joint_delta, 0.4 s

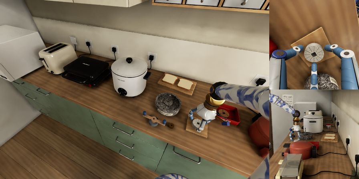R joints 20 25 32 106 -17 54 -104, 496 46 35, 0 0 -100, -56 83 0, 67, tips 0 -41 146, 36 20 146, -36 21 146. Torso joints 499. Base. Camera 13 190 628, 64 35 -69, 48 -88 0

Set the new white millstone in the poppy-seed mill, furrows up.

R497506497505494488504498t500502500i498499500m502499500 B500500500
